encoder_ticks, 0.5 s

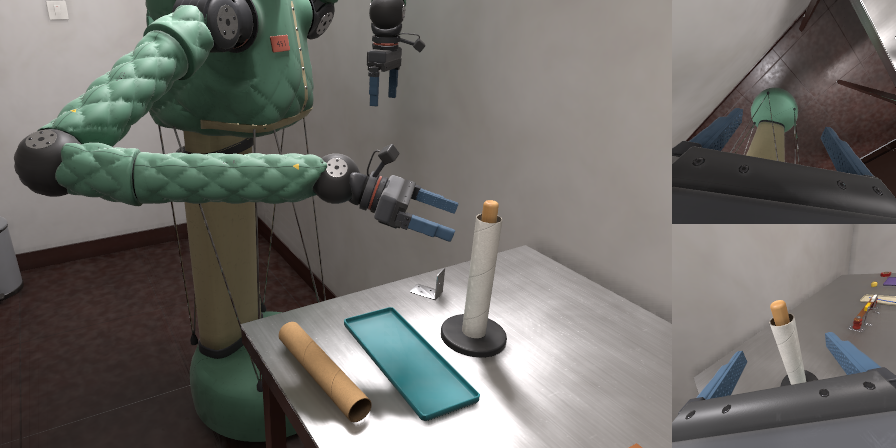R joints 5 70 -16 116 19 -22 50, 773 -482 234, 94 23 -26, 24 -97 0, 110. L joints 151 2 -141 138 -46 27 -102, 444 -8 326, 0 0 -100, 0 -100 0, 110. Torso joints 808. Camera 998 -1334 616, -42 81 -42, 89 47 1
2104,2839,1862,3371,2262,1799,2614,110,3769,2070,448,3621,1523,2356,885,110,808

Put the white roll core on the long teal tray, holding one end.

2237,2780,1754,3296,2300,1799,2549,74,3769,2070,448,3622,1523,2356,886,110,808
